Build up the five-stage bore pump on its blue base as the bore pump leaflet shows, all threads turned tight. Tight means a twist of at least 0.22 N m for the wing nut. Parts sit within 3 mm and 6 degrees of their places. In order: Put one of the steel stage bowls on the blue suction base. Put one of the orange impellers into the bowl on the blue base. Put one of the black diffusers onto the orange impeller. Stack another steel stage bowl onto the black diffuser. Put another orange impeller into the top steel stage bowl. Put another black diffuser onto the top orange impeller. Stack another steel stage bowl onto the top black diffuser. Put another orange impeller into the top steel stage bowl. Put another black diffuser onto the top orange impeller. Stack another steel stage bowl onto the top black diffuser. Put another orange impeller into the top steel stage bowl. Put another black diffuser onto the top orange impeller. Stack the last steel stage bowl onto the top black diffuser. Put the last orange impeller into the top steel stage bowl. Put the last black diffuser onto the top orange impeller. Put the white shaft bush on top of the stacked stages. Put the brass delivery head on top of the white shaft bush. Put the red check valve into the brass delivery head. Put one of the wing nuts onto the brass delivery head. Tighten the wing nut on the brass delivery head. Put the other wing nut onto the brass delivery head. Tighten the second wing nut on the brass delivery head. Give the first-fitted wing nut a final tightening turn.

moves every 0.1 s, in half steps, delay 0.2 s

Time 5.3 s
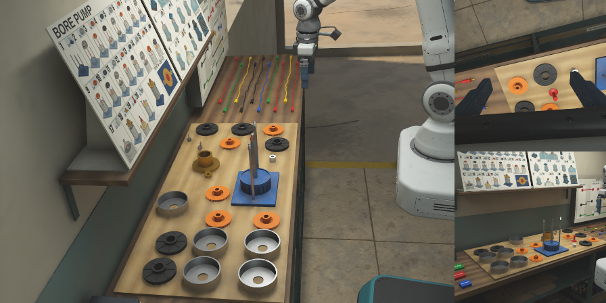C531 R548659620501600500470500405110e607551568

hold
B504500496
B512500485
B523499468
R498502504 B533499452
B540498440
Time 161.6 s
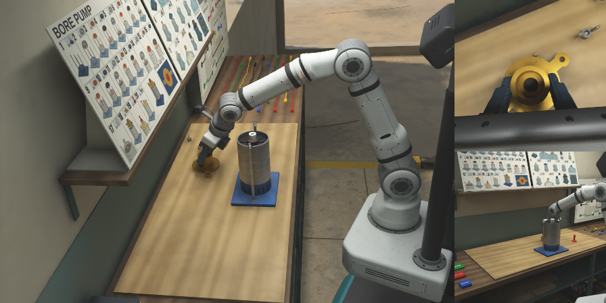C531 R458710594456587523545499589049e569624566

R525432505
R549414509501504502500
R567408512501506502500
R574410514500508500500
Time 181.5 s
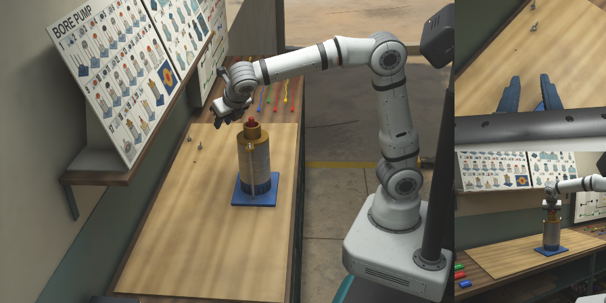C531 R475675584469581549583498556027e587618558

R481550549502526499500
R483550548503528500500
R481550546501528502500
R481546546501526502500
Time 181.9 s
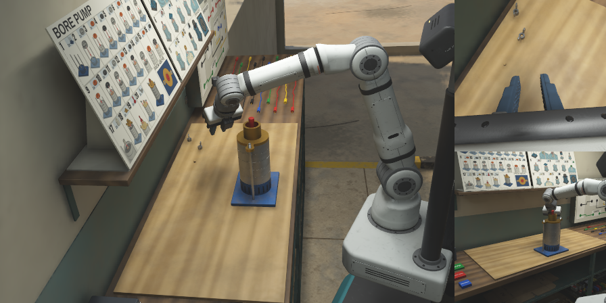C531 R471686595478581554592498540027e576621560

R480542548500526500500
R477538547500528500500
R473532548500528500500
R468528549499526498500
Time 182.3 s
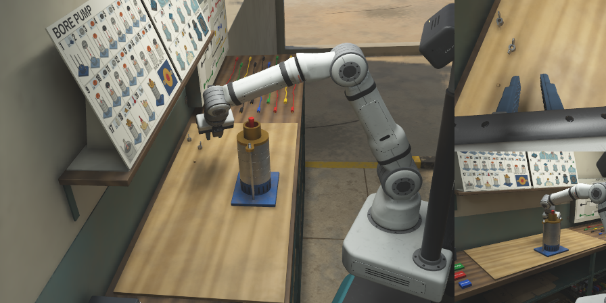C531 R467696605489581558598498521027e564626563

R464522550497526500500
R462518552496526501500
R461516550497524503500
R464518545498522501500
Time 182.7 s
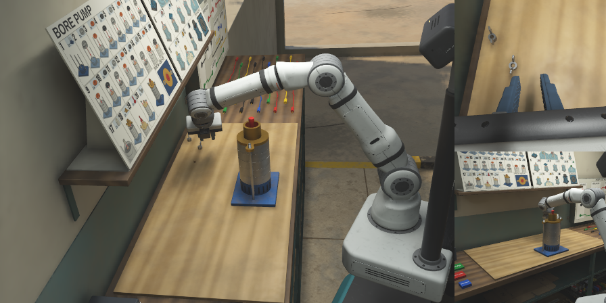C531 R461702615502581558600498501027e550635568

R480526532
R494532521500504500500
R502520509
hold
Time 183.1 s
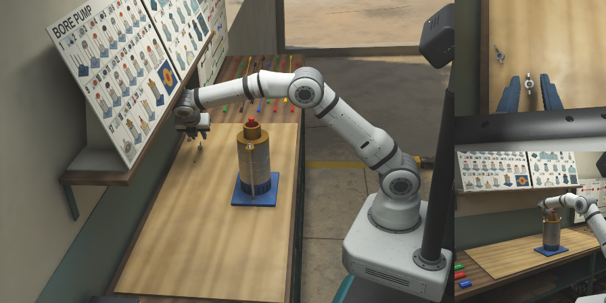C531 R454707625510583556599498486027e539644573

hold
hold
hold
hold
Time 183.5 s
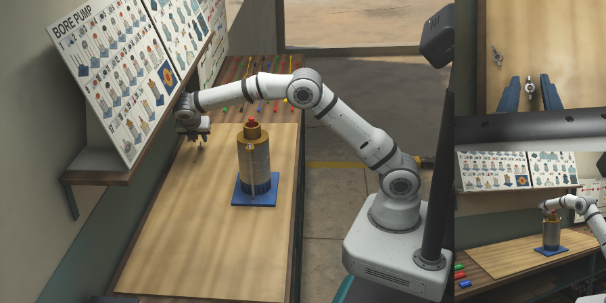C531 R454709626510583556599498485027e538645574

R502500499
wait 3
R499512498500502500500
R496524498498504501500
R496530498
R500524500500500500472
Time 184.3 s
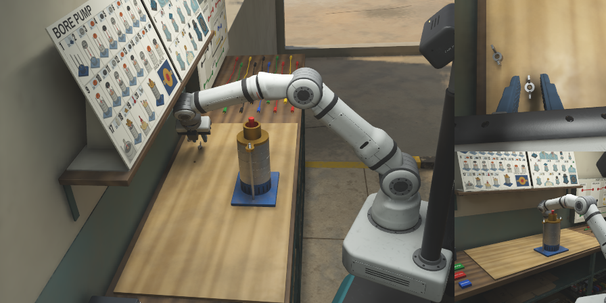C531 R454709626509583556599498486027e538645574

R502514499
hold
hold
hold
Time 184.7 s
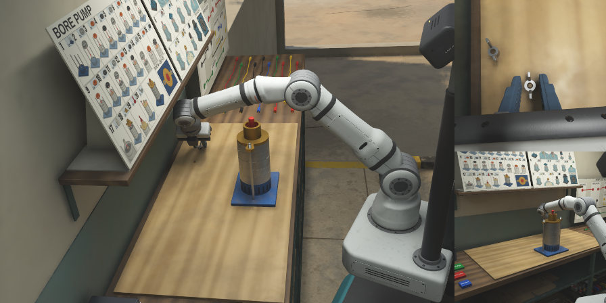C531 R454715625510583555599498484020e537646574

hold
R500496500
R500480500
R504464499
R524458488500496500500
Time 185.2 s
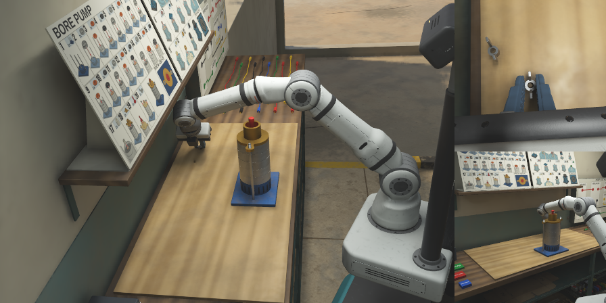C531 R454715625510583555599499484014e537646574

R545462476500494500500
R559464467500494500500
R563468466500494500500
R565470469
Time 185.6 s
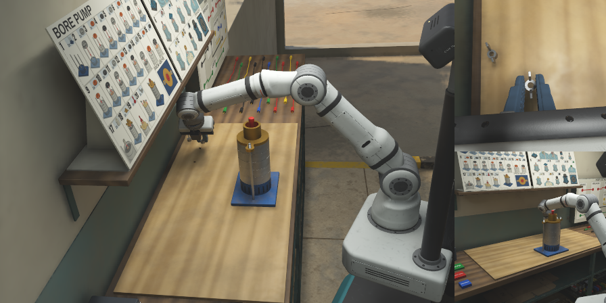C531 R458708623509583556599499487014e543641572

R568470472
R568470472499502498500
R569468474499506498500
R568466475500510500500
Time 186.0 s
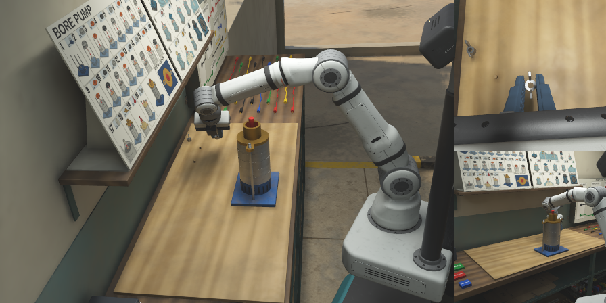C531 R472701616507583556599499490014e557630568

R566466477500512500500
R566462474500512500500
R565460472499512498500
R561458468499514498500
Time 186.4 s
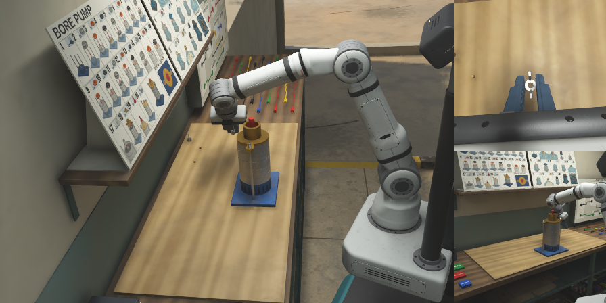C531 R486694611510583555599499484014e570624565

R557460466500514500500
R558460463500514500500
R556458461499514498500
R552460457499514498500
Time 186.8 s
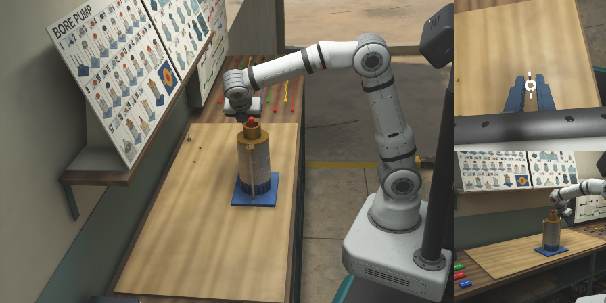C531 R499686604515583554597499475014e582620562

R551462452502512499500
R550464448500510500500
R546466446499508498500
R544470446499502498500
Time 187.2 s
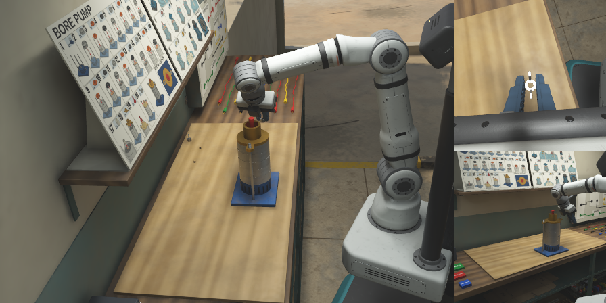C531 R510677595520583553594499466014e591617560

R541472443500494500500
R540474439500486500500
R534476438499480498500
R518480436499476498500
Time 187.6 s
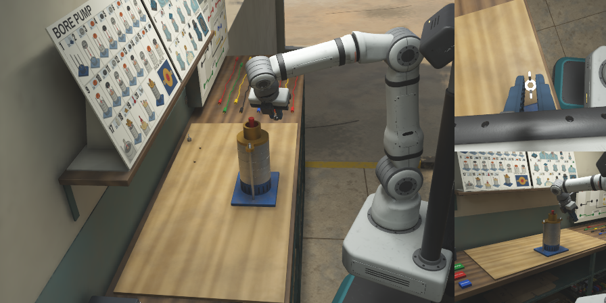C531 R520671584520583553594499465014e601616559

R500482438500470500500
R482484434500464500500
R470484432498462501500
R461486431497460500500
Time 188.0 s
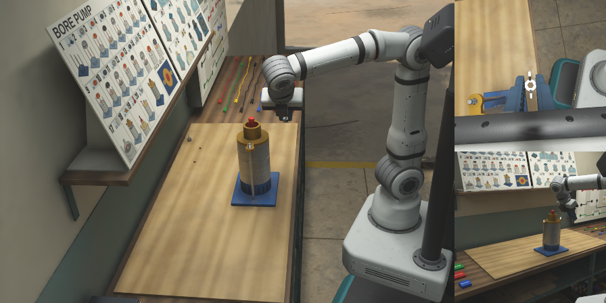C531 R524666572513583555598499479014e608616559

R460488432499458498500
R457486432500456500500
R453488433500454500500
R449488438498452501500
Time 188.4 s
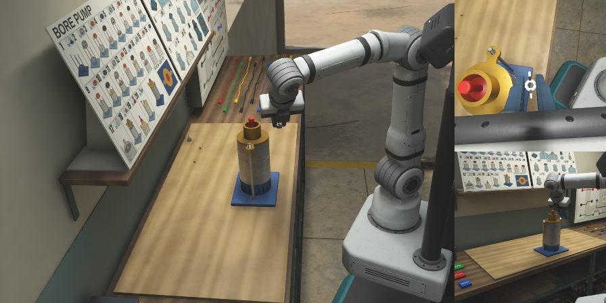C531 R517663556495583556599499511014e606616559

R449488444498452501500
R452488449498452501500
R453494453500454500500
R469508469500468500500
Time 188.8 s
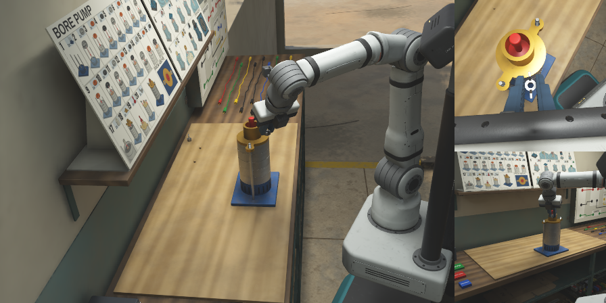C531 R506660542476583551590499544014e602616556

R482522484498482501500
R493518495
hold
R500500500500500500500
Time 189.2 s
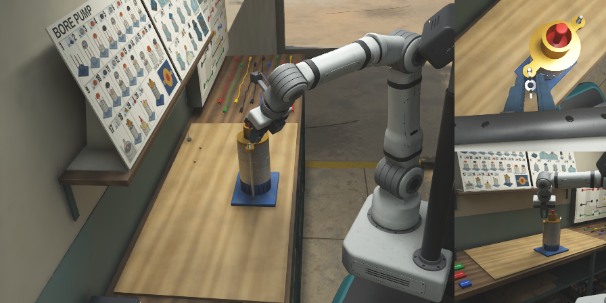C531 R499662535465583543577499564014e601616556

hold
R500500503
R492502512
R484506521
R479506525
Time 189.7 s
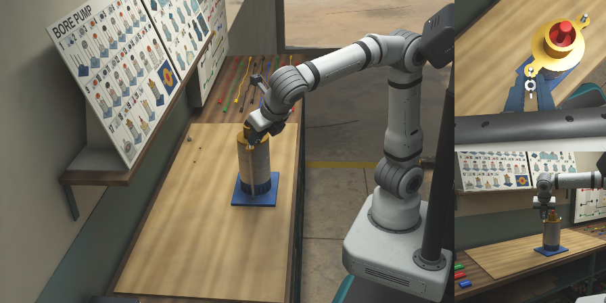C531 R499663535464583543576499565014e601616556

R484506521
R491508515
R497512505
R500514500
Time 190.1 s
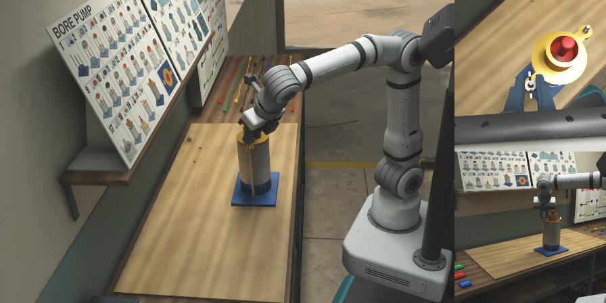C531 R495664540465583543576499565014e600616556

R500514500
R500508500
hold
hold
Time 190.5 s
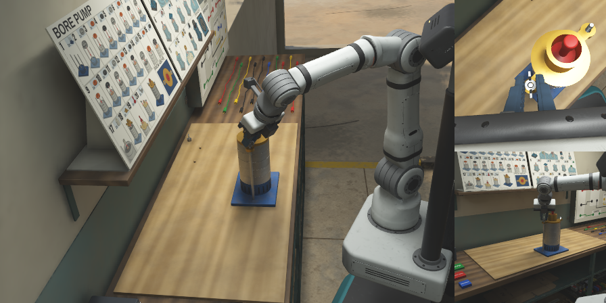C531 R495667540464583543576499565015e600616556

hold
R500500500500500500530
hold
hold
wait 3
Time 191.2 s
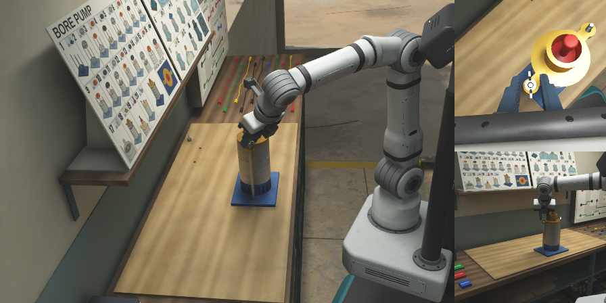C531 R495667540464583543576499565030e600617556

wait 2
R502500499499500498500
R502500499488500489500
R502498499476500481500
R500498497470500476500
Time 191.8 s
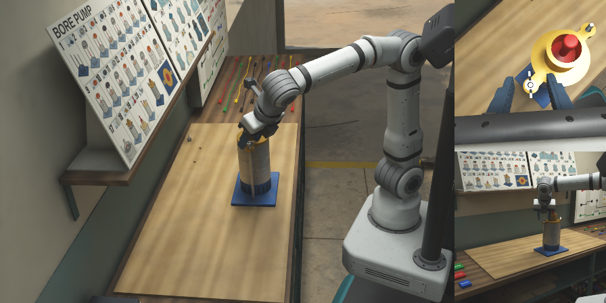C531 R495667540465583543576499565044e600617556

R502498496468500474500
R502498496470500473500
R503498497470500473500
R503498497468500474500
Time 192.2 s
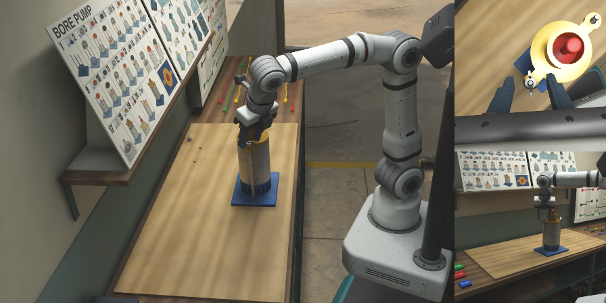C531 R495667540479595525576499565044e596617555

R502498499470500476500
R502498499482500484500
hold
hold
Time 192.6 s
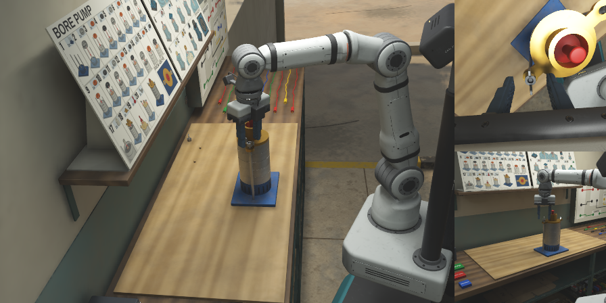C531 R496666539498600503576500565044e588618555

R500500500
hold
hold
R508500488
R514500476
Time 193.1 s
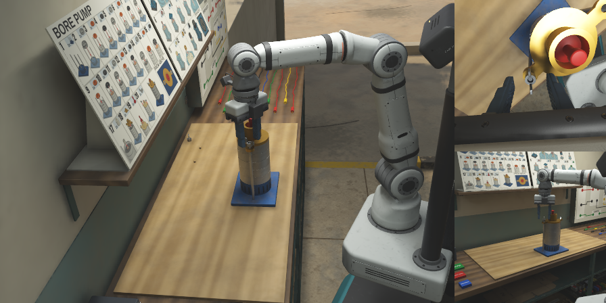C531 R496666539500600501576499565044e587618555

R506500469
R489500468
R469502463
R458500462
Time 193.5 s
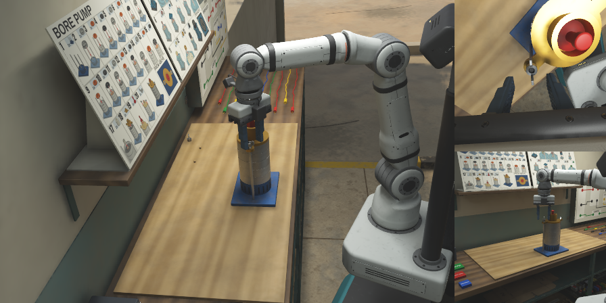C531 R498666535500600501576499565044e588618555

R456500487
R460502517
R466500541
R473500546
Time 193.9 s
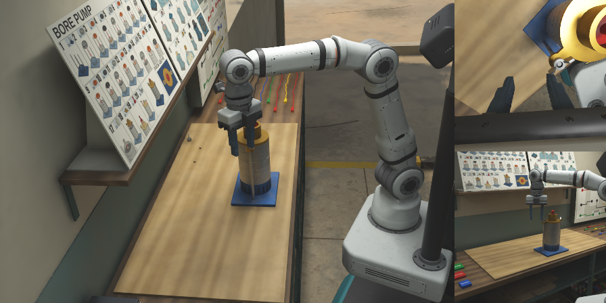C531 R490666529501600501576499565045e579620552

R504500549
R538500544
R552498516
R544500484
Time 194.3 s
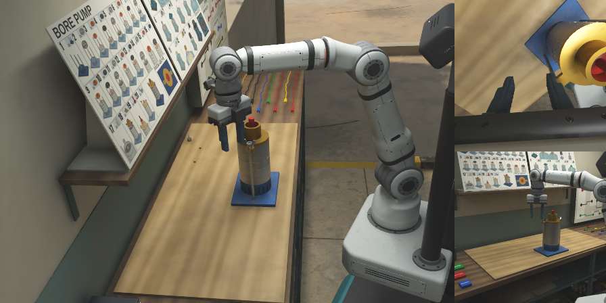C531 R485667538501600500576499565044e577621554

R536500462
R531500456
R497500453
R462500456
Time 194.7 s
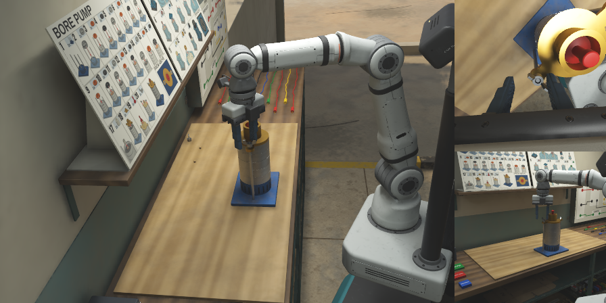C531 R495667537500600501576499565045e586619555

R448502484
R457502517
R465500539
R472500544
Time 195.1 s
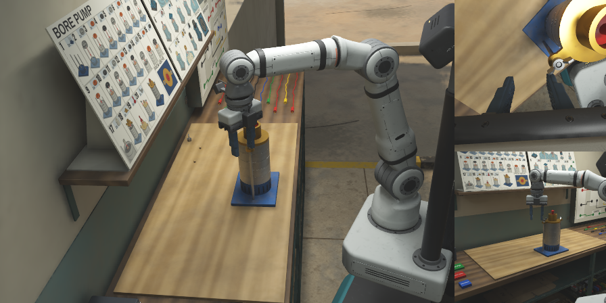C531 R490667529501600501576499565045e580620552

R503500547
R538500544
R552498516
R544498484
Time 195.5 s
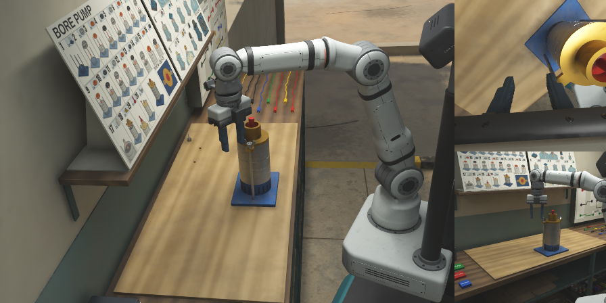C531 R485667538501600501576499565044e577621554

R536500462
R531500456
R497500453
R460500458
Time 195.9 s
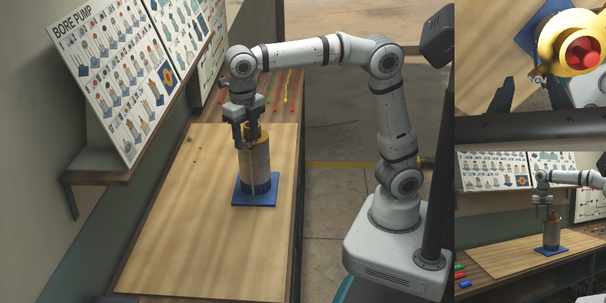C531 R495667537500600501576499565045e586619555

R448502484
R457502517
R465500539
R470500545
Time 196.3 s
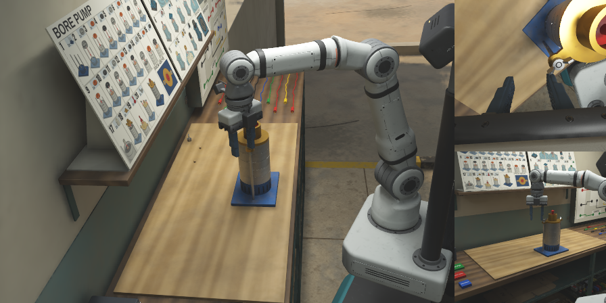C531 R491667529500600501576499565045e580620552

R503500547
R538500544
R552498516
R544498484
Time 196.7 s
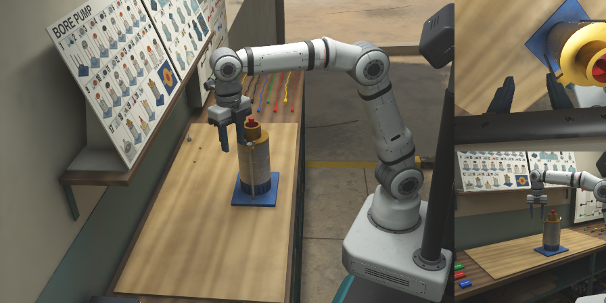C531 R485667538501600500576499565044e577621554

R536500462
R530498455
R497498453
R462500456
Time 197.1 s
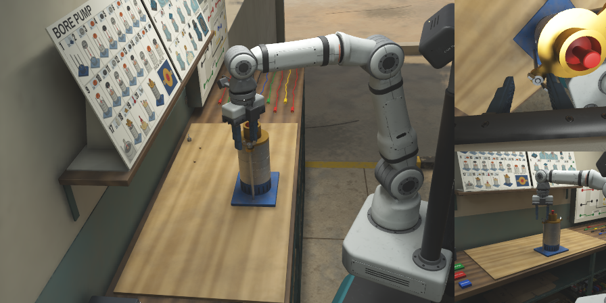C531 R495667537500600501576499565045e586619555

R448502484
R457502517
R465498539
R472500544
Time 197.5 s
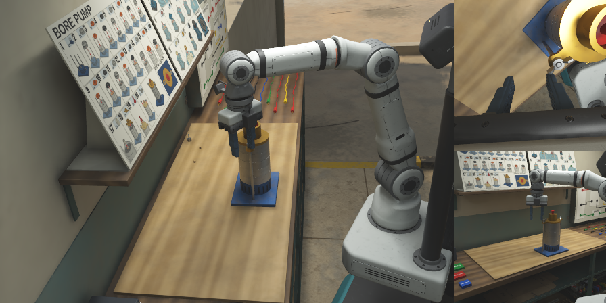C531 R490667529501600501576499565045e580620552

R503500547
R538500544
R552498516
R544498484
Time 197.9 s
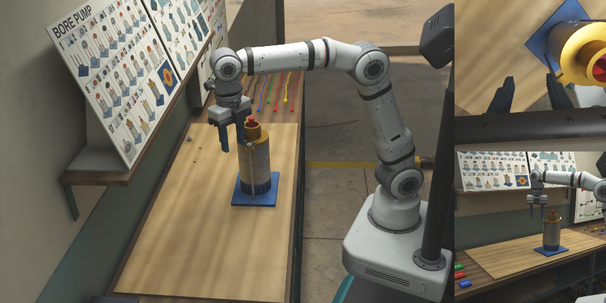C531 R485667538501600500576499565044e577621554

R536500462
R531498456
R497498453
R462500456
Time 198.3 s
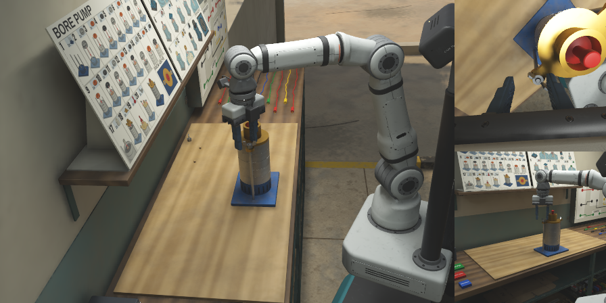C531 R495667537500600501576499565044e586619555

R448502484
R457502517
R465500539
R470500545
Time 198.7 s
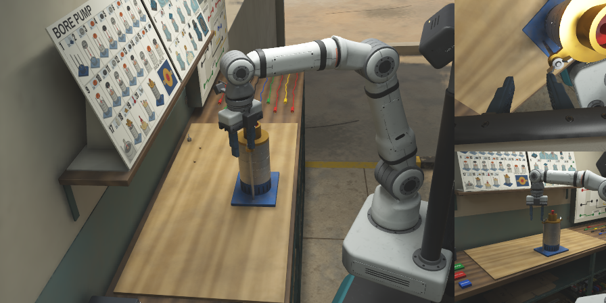C531 R490667529501600501576499565045e580620552

R501500548
R538500544
R552498516
R543498486
